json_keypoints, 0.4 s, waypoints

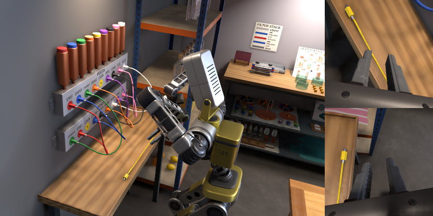R 296 -308 185, -4 -62 -78, -91 -29 28, 24. L 309 42 144, 58 45 -68, 76 -60 25, 24. Base. Camera -162 1294 1038, 29 -84 -46, -92 -37 10
{"right": {"points": [301.4, -233.2, 278.8, 316.4, -301.7, 178.9, 275.9, -314.5, 191.4]}, "left": {"points": [238.6, -11.9, 225.8, 325.3, 28.3, 150.0, 291.8, 55.0, 138.8]}, "base": [0.0, 0.0, 0.000]}

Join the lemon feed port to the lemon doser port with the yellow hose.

{"right": {"points": [323.8, -239.4, 168.6, 337.3, -323.6, 81.3, 294.4, -329.0, 91.1]}, "left": {"points": [277.2, 65.6, 146.4, 331.3, 142.7, 68.9, 288.9, 154.8, 64.0]}, "base": [0.2, 0.0, 0.000]}
